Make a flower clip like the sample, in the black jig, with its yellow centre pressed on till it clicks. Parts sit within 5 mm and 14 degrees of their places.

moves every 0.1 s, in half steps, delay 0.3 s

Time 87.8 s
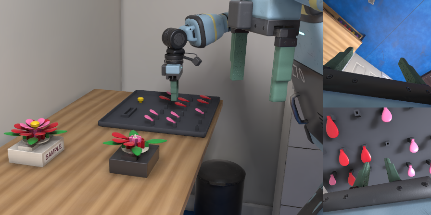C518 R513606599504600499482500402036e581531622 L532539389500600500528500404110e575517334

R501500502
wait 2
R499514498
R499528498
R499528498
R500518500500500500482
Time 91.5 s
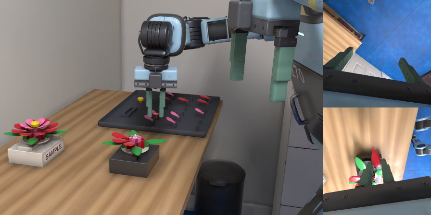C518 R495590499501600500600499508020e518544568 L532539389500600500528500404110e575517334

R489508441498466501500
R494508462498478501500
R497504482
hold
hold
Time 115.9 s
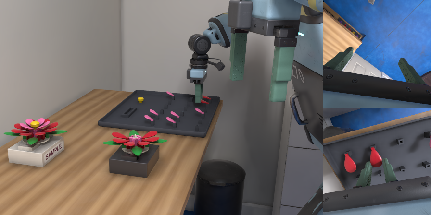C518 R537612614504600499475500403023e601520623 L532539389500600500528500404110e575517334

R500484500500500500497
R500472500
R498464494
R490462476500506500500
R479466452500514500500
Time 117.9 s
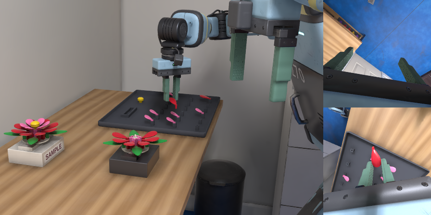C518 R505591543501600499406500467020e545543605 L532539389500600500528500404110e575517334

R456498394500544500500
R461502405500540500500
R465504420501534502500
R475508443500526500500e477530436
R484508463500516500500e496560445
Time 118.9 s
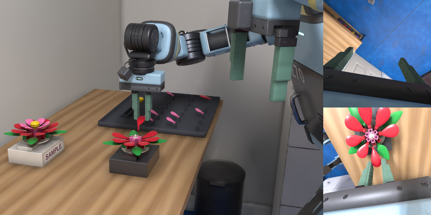C518 R487592502501600502403500525020e521554568 L532539389500600500528500404110e575517334

hold
R501500502
hold
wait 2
R501510496501502498500e503518489
R500518494501506498500e507534478
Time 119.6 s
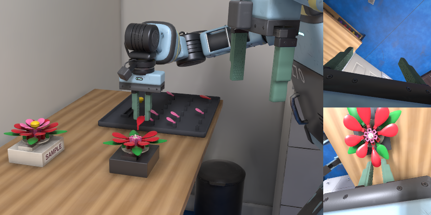C518 R487592502500600502403500525020e521555568 L532539389500600500528500404110e575517334

R501522496e506528484
R499518498502502499500
R500514500
R500514500
R500514500
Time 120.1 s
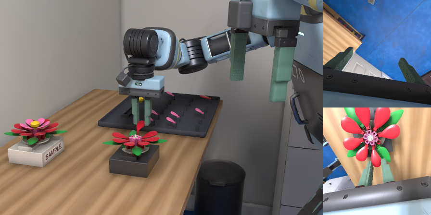C518 R487595501501600503404501528020e522560565 L532539389500600500528500404110e575517334

R500512500
R500508500
hold
hold
hold
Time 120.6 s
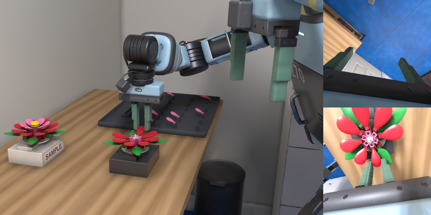C518 R487599501502600503404501528020e523561565 L532539389500600500528500404110e575517334

R500500500500500500510
hold
hold
hold
R500496500
R500488500
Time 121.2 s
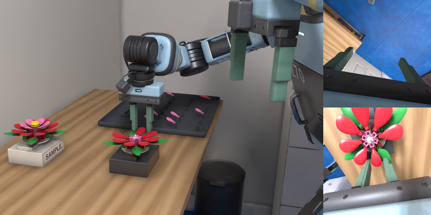C518 R487599501502600503404501528030e523561565 L532539389500600500528500404110e575517334

R500480500
R500474500
R506472515500496500500
R517476541500490500500e508476547
R526484568498482501500e517458582
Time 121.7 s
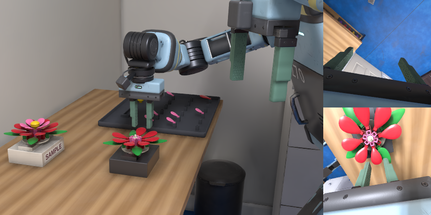C518 R487595501502600503404501528030e522560565 L532539389500600500528500404110e575517334

R536490588498474501500e533456601
R543498600498468501500e552472604
R544502606498462501500e568482602
R545508608498460499503e577484598
R545508610499460498500e587478593
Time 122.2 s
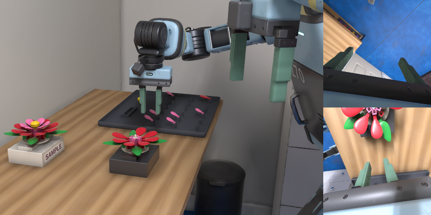C518 R495591521500600502400500509030e530551586 L532539389500600500528500404110e575517334

R548510611500460500500e595472587
R547510610498460501500e603464578
R545514610499460498500e605460568
R544512611499458498500
R547516608499458498500
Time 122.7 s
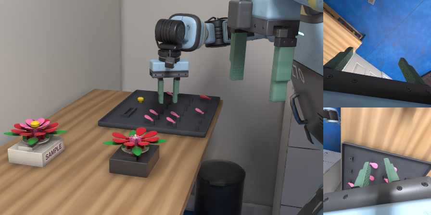C518 R507593548500600501403500474033e549546607 L532539389500600500528500404110e575517334

R545514610498460499500
R545516610498460499503
R545516610500458500500
R545516608500458500500
R545518610499458498500
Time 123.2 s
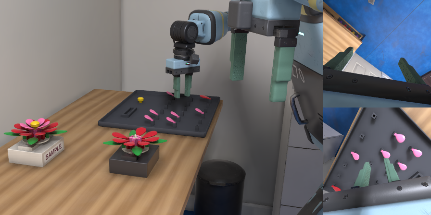C518 R521598582501600498423500436036e584529623 L532539389500600500528500404110e575517334

R546520612499458498500e555462496
R545520608499460498500
R541520601499462498500
R538522589499464498500
R528518569502472499500
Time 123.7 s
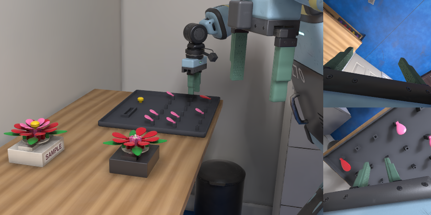C518 R532602609503600498450500414036e599518623 L532539389500600500528500404110e575517334

R521514548502480499500
R511508528500488500500
hold
hold
hold
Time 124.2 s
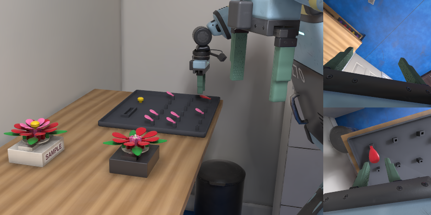C518 R541607629504600499474500403036e605514622 L532539389500600500528500404110e575517334

R500500500
R500504500
R500516500
R499526498500498500500
R499524498
R500518500500500500482
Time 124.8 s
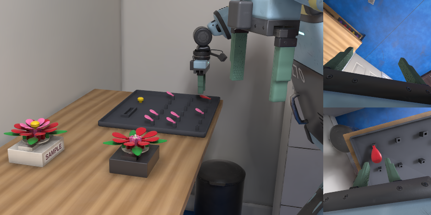C518 R541607629504600499475500403036e605514622 L532539389500600500528500404110e575517334

hold
hold
hold
hold
R500492500
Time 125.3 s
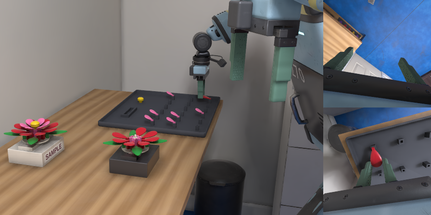C518 R541612629504600499475500403022e603515623 L532539389500600500528500404110e575517334

R500484500500500500496
R500472500
R497464495
R490464476499502498500
R477470452500506500500
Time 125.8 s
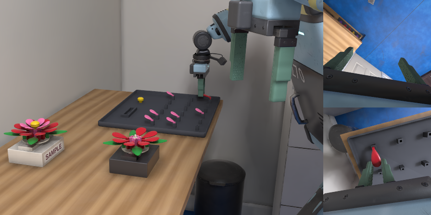C518 R541610629504600499475500403020e603515623 L532539389500600500528500404110e575517334

R465474431500510500500e486516504
R457476416500514500500e477526506
R450478406501516502500
R449480402501516502500
R451484399500518500500
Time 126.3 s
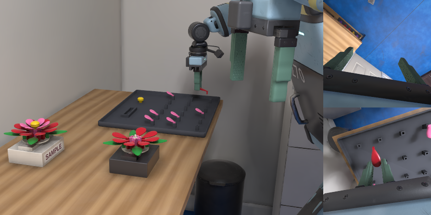C518 R535601617504600499470500405020e604514622 L532539389500600500528500404110e575517334

R451484399500518500500
R448484398499518502500
R449486400499520502500
R449488400501520502500
R449488400501518502500
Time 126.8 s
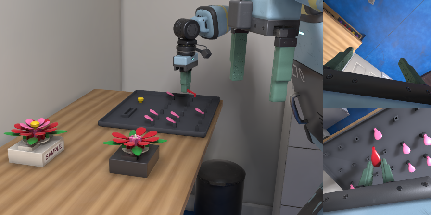C518 R519596587502600499453500412020e585528623 L532539389500600500528500404110e575517334

R449490400500518500500e401548460
R449490400500518500500e400540452
R448490398501518502500e402538441
R450492397501518502500e406534434
R450492397501518502500e411528428
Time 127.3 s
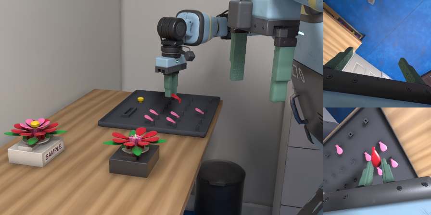C518 R505592559501600499438500422020e559543614 L532539389500600500528500404110e575517334

R449494400501518502500e415522421
R449496400501518502500e422516415
R448496398500520500500e427510410
R448498398501518502500e433490410
R451502399501518502500e442482412
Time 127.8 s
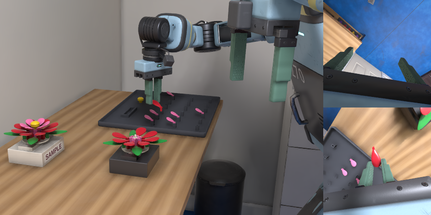C518 R492591534500600500426500432020e539549598 L532539389500600500528500404110e575517334

R456502410501516502500e453488415
R464506427500514500500e466498426
R474508447501510502500
R483506465501506502500
R489504482
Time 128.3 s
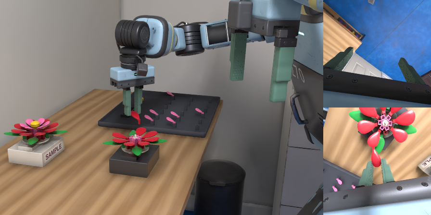C518 R478591505500600502415501447020e519548569 L532539389500600500528500404110e575517334

R497502495
hold
hold
R502508499
R503518497501500502500
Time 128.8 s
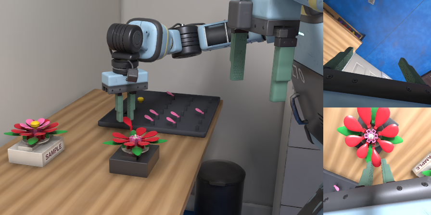C518 R475592501499600502414500449020e518548564 L532539389500600500528500404110e575517334

R501520498
R500516500
R500514500
R500514500
R500514500
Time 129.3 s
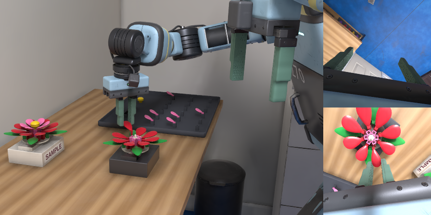C518 R476595500498600502414499449020e518549564 L532539389500600500528500404110e575517334

R500514500
R500508500
hold
hold
R500500500500500500510
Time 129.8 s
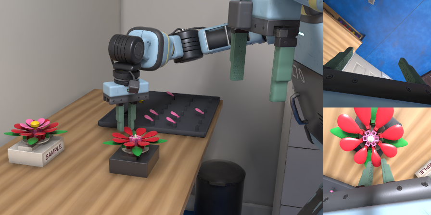C518 R476599500498600502414500449020e519551563 L532539389500600500528500404110e575517334

hold
hold
hold
R500496500
R500490500
R500480500
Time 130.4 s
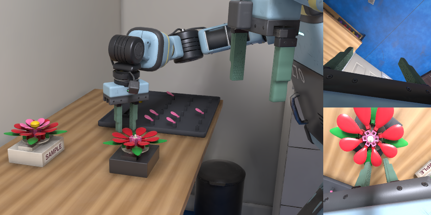C518 R476599500498600502414499449030e519551563 L532539389500600500528500404110e575517334

R500474500
R504472514500496500500
R508474537500490500500
R510484563499484498500
R514498583498476499500e530490575
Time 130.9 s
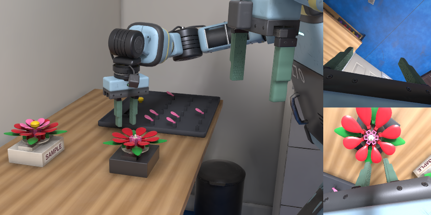C518 R476594501498600502415499448030e518549564 L532539389500600500528500404110e575517334

R517510597498468499500
R519518603497464497500
R519524605497462497500
R517526605499460496500
R517530603499460496500
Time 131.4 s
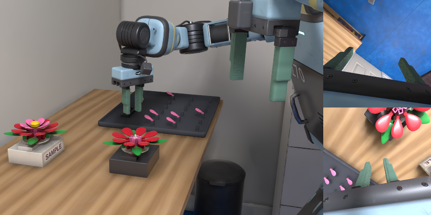C518 R480594524499600500430499429030e528548585 L532539389500600500528500404110e576517334

R517534603499462498500e556490562
R517534597499464498500
R515532581499468496500
R510528561499474498500
R507522544500482500500
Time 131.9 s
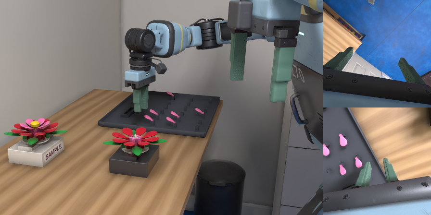C518 R485602553503600499460500408030e543546603 L532539389500600500528500404110e575517334

R505514526502490499500
R501506510502496499500
hold
hold
hold
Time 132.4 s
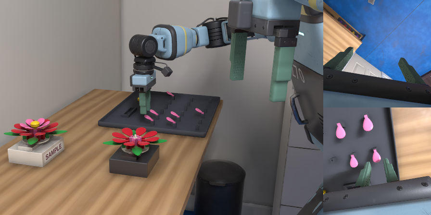C518 R487607563504600499475500403030e549546607 L532539389500600500528500404110e575517334

R499512498500498500500
R498524499
R498524499
R500516500500500500484
hold
R500502500
